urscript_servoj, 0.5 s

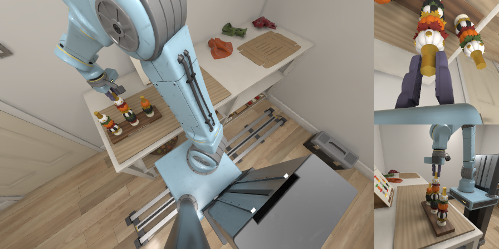R joints -26 18 1 106 -18 66 -33, 463 201 279, 0 0 -100, -67 75 0, 18. Torso joints 552. Camera -8 148 700, 37 -27 -89, -58 -81 0
servoj([-0.4489, 0.3074, 0.0162, 1.8504, -0.3170, 1.1505, -0.5762])
rq_move(193)
set_torso([0.552])

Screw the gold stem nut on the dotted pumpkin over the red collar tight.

servoj([-0.6386, 0.3366, -0.2344, 1.8199, -0.2258, 1.1693, 0.3862])
rq_move(220)
set_torso([0.553])
